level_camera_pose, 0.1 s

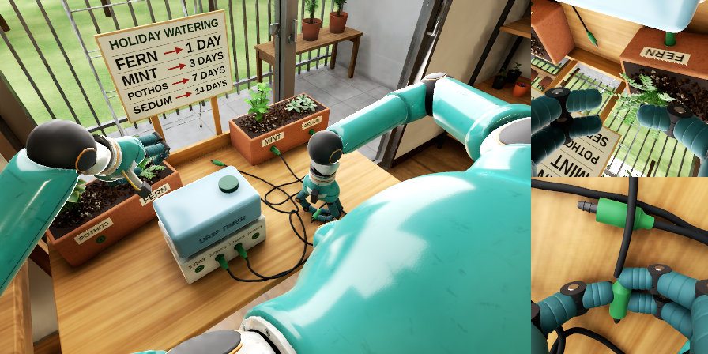R 123 616 488, 4 100 4, 86 -1 -51, 3, tips 0 -12 128, 12 6 129, -12 11 131. L -251 392 448, 2 72 69, -78 45 -44, 26, tips 0 22 130, 12 -21 130, -12 -21 130. Base. Camera 616, -2 70 72, 100 2 0
R531654372504600504586499449003t500500500i500500500m500500500 L437598362502572569422545456026t500500500i500500500m500500500 B500500500

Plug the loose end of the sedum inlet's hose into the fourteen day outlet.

R531654372504600504586499449000t500515490i500490494m500486492
